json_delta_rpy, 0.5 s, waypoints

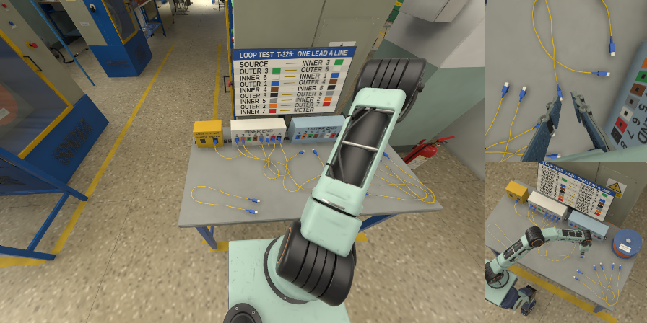R 492 -392 95, 0 1 -100, 84 54 0, 27. Base. Camera -5 131 701, 61 -3 -79, -5 -100 0

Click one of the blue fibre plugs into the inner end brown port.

{"arm": {"position": {"x": -12.0, "y": -24.4, "z": -0.1}, "rotation": {"roll": -0.5, "pitch": 0.0, "yaw": -4.0}}, "base": {"forward": 0.1, "left": 0.0, "turn_left": 0.0}}
